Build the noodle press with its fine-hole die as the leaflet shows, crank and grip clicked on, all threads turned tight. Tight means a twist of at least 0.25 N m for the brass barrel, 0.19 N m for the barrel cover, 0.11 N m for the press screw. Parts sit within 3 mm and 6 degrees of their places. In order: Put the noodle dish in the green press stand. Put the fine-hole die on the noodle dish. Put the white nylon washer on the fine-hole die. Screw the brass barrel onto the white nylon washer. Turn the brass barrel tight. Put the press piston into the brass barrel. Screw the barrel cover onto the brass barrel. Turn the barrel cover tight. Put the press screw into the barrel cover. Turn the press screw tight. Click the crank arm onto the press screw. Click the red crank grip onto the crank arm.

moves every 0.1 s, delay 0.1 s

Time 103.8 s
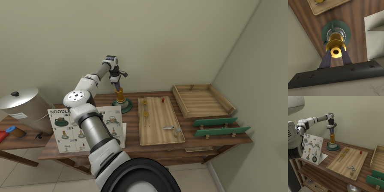C543 R448620405500600500476500403031e440565315

R501501500500556501500
R501501500500557501500
R501501500500557500500
R501501500500556500500
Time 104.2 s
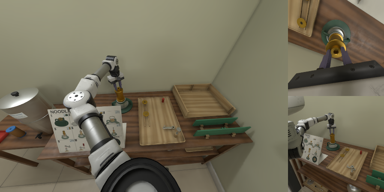C543 R448621405500600501414500449031e439566315

R500501500500553500500
R500501500499534500500
R500501500500514500500
hold
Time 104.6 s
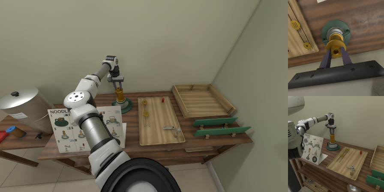C543 R448621405500600500400500497031e439566315

hold
R500501500500500500511
hold
hold
hold
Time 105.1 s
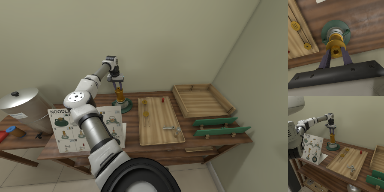C543 R448621405500600501400500497040e439566315

R500499500500496500500
R500499500500478500500
R500500500500457500500
R500500500500446500500
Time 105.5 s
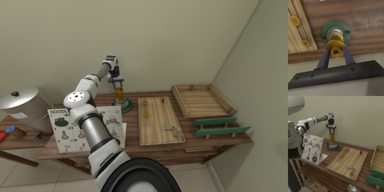C543 R448621405500600501405500468042e439566315

R500500500500444500500
R500500500500444500500
R500500500500443500500
R500499500500443499500
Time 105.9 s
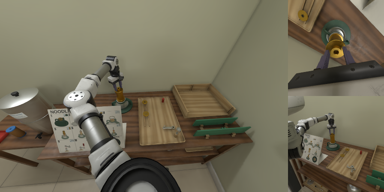C543 R448621405500600500448500415042e440566315

R500499500501443499500
R500500500500444500500
R500500500500444500500
R500500500500444500500
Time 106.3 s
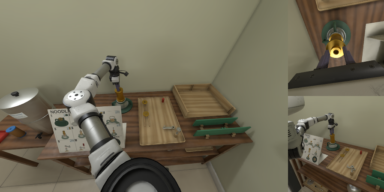C543 R448621405500600500525500403042e440565315

R499500500501443500500e498502498
R500500500501443500500
R500501500500443499500
R500500500500444499500
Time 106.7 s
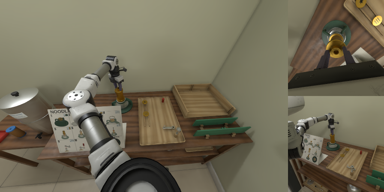C543 R448621405500600500592500460042e440565315

R500500500500444500500
R500499500500444500500
R501500500500443500500
R500500500501443500500
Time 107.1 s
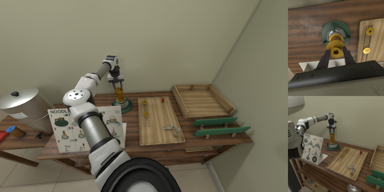C543 R448621405500600500596500528042e440564315

R500500500501444500500
R500500500500444499500
R500500500500444499500
R500500500500443500500
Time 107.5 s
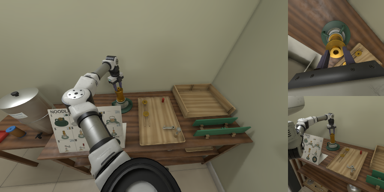C543 R448621405500600500538499592042e440563315

R500499500500443500500
R501500500500444500500
R500500500500444500500
R500500500500443500500
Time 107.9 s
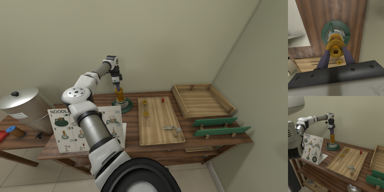C543 R448621405500600500460500592042e440561315

R500500500500447499500
R500500500500466499500
R499500500500486500500
hold
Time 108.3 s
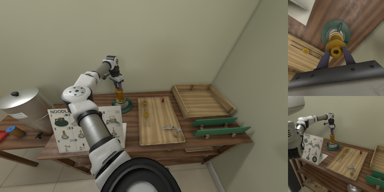C543 R448621405500600500420500561042e441560315

R500500500500500500484
hold
hold
hold
hold
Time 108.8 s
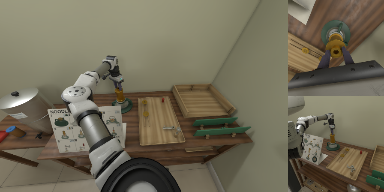C543 R448621405500600500420500561032e440560315

hold
hold
R500500500500500500493
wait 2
R500501500500508500500
R500503500500519500500
R500503500500534500500
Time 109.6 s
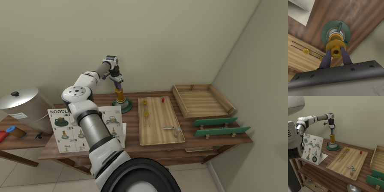C543 R448621405500600500425500566031e440560315

R500503500500547501500
R500504500500554501500
R500504500500555500500
R500504500500555500500
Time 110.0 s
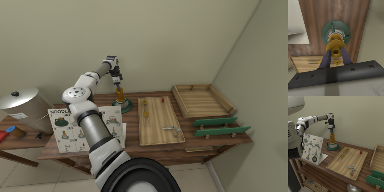C543 R448621405500600500481500598031e440561316

R500504500500555500500
R500504500500555500500
R500504500500556500500
R500504501500556501500
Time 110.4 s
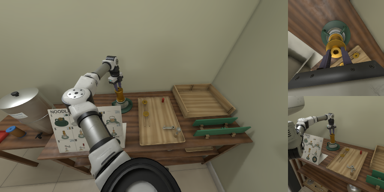C543 R448621405500600500562499578031e440563315

R500504501500555501500
R500504501500555501500
R500504501500556500500
R500504501499556500500
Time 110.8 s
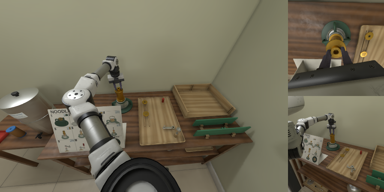C543 R448621405500600501599500512031e439564315

R500504501499555500500
R500504501500555500500
R500504501500556500500
R500504501500556500500
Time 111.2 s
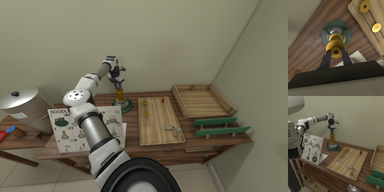C543 R448621405500600500585500447031e440564316

R500504501500555501500
R500504500500555500500
R500504500500555500500
R501504500500556500500
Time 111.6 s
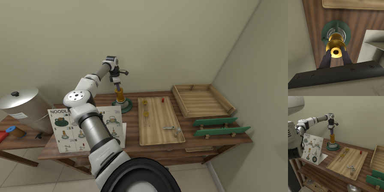C543 R448621405500600500514500401031e439565315

R501504500500556501500
R501504500500555501500
R500504500499555500500
R500503500499556500500
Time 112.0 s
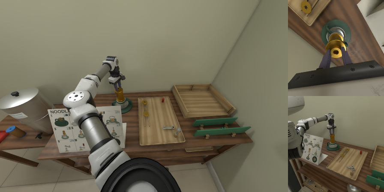C543 R448621405500600500441500419031e439566315

R500503500500557500500
R501502499500556501500
R501502499499553501500
R500502500499535500500
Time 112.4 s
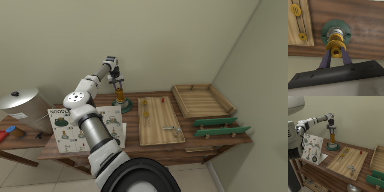C543 R448622405500600501401500483031e439567315

hold
R500501500500503500500
hold
hold
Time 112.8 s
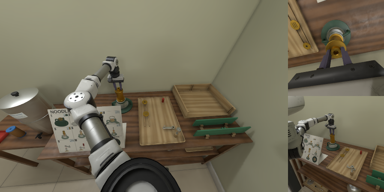C543 R448622405500600500400500494031e439567315

R500501500500501500511
hold
hold
hold
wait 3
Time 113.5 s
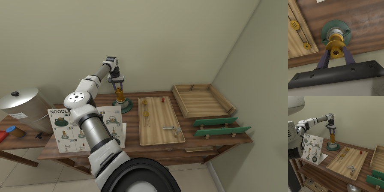C543 R448622405500600500400500495042e439567315

hold
R501485500
R504471497500499500500
R519468488500494500500
R534477477500488500500
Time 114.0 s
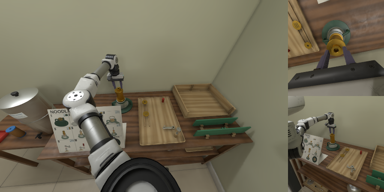C543 R449617404500600500400500495042e439564315

R545487470500486500500
R547494468500486500500
R549502467500487500500e491501491
R549509467499488499500e493504493
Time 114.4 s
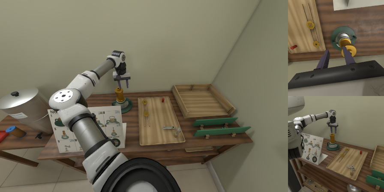C543 R465610394500600501403500478042e435559309

R549514467499489499500
R548515468499490499500
R548515467500490499500
R548515467500490499500
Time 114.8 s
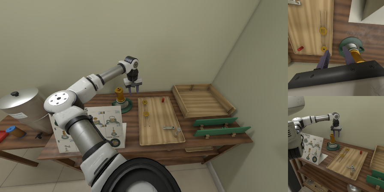C543 R487615379500600501408500461042e433560308

R548515467499490500500
R549515468499490500500
R549515468500490499500
R548515468500490499500
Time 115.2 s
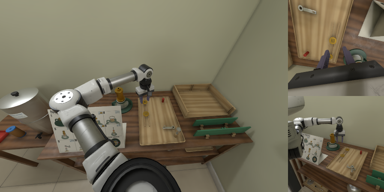C543 R507621365499600501415500448042e436561312

R547515467500491499500
R548515468500491500500
R548514468500491500500
R548514467499491500500
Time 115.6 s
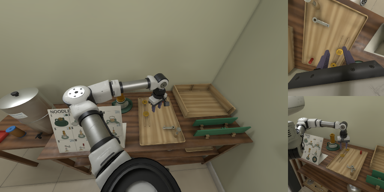C543 R527627352499600501422500437042e445562320

R548514467500491499500
R547513467500492499500
R546513467500493499500
R544511468500494499500e539509520
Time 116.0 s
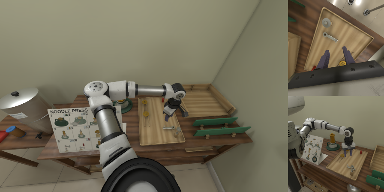C543 R546633339500600501430500428042e460563329

R534509475500495500500
R522506484
R511503493
hold
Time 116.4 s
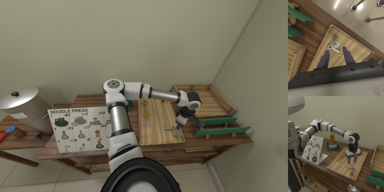C543 R558636330499600501434500424042e469565333

hold
hold
hold
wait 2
R499512500500499500500
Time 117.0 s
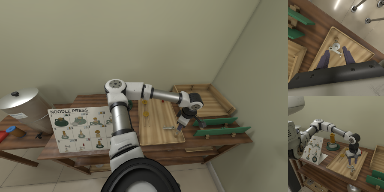C543 R559636329500600501434500425042e470566334

R498524500499499500500
R498528500
R500524501
R500518500
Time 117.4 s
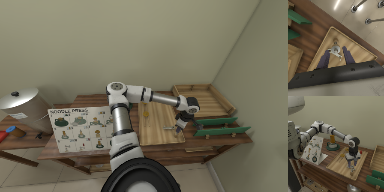C543 R558645329500600499435499424042e470569334

R500513500
R500507500
hold
hold
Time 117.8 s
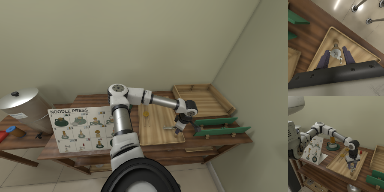C543 R558649330500600500435500424042e471572334

R500499500500500500460
R500500500500500500460
R500500500500500500460
hold
R500500500500500500465
hold
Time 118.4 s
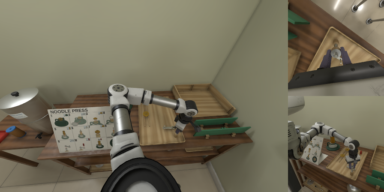C543 R558649330500600500435500424029e471572334

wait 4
R500485500
R500470500
R500458500
R497456501500497500500
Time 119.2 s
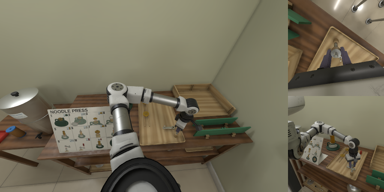C543 R558642330500600500435500424029e470567334

R485463512500485500500
R470473523500471500500
R460481530500462500500
R456484531500459500500
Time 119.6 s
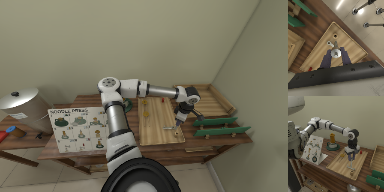C543 R550628336500600500458500409029e459560328

R456484532500458500500e465493478
R455482532500457500500
R456480531500457500500
R456477529500458500500
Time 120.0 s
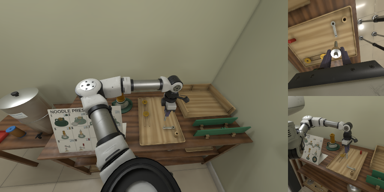C543 R532621348500600499517499401029e446556319

R457476528500458500500
R457475528500457501500
R457474528500457501500
R457474527501457501500
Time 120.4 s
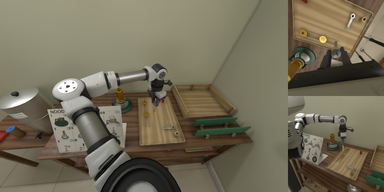C543 R516613359500600499565499424029e440551312

R457475527501458500500
R457475528500458500500
R457475528500457500500e496493492
R457475528500457501500e497499496
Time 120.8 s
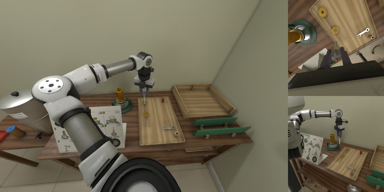C543 R499602370501600499597499475029e437544306

R457476527500457500500e499499498
R457477528500457500500
R456482529500457501500
R455488530501456501500
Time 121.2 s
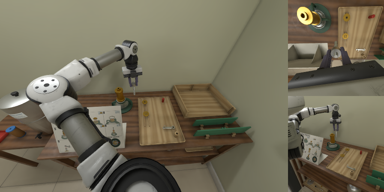C543 R479591383501600499590500543029e437541305

R454497531501456501500
R454503532501456501500
R456507532500457500500
R458508530500460500500
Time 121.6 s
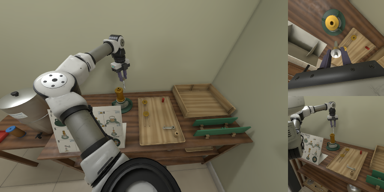C543 R460590395500600500548500588029e441543310

R467507522500469501500
R479504515501480501500
R491502507501490501500
R497501502
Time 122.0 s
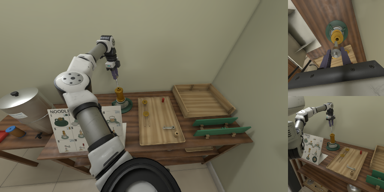C543 R448593404501600500511500599029e446545315

hold
hold
hold
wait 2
R502506501
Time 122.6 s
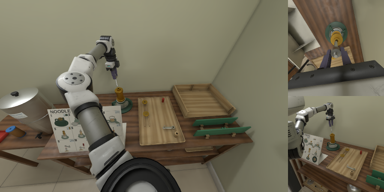C543 R448593404500600500509500600029e445545315

R502513502500501500500
R502514502
R501510501
R500507500
